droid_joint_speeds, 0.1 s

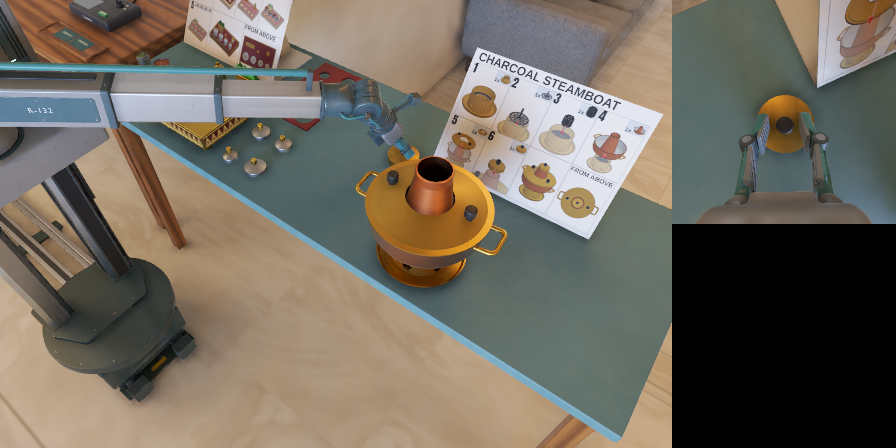R joints -45 82 195 191 14 -54 152, 685 704 43, 19 48 -86, 93 -37 0, 39. Torso joints 660. Base. Camera 1180 -148 936, -41 48 -78, 78 63 -3

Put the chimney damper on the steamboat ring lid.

[0.00, 0.00, 0.000, 0.000, 0.00, 0.00, 0.00, 0.97, 0.000, 0.000, 0.000, 0.00]
